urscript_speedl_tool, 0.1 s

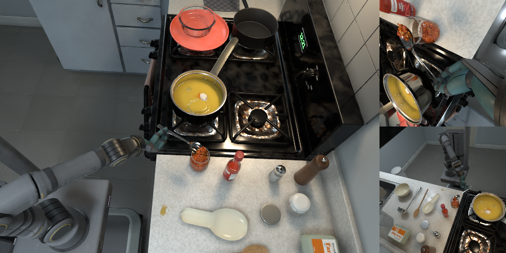R -39 815 443, 54 5 84, 20 96 -19, 0, tips 13 34 104, 20 46 106, 5 45 105. Camera 1833, 5 87 49, 100 -5 0

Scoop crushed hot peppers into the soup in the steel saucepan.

speedl(in_tool([-0.013, 0.035, 0.003, -0.04, 0.01, -0.40]), a=5)
rq_move(255)
set_thumb([0.000, 0.000, 0.000])
set_index([0.000, 0.000, 0.000])
set_middle([0.000, 0.000, 0.000])
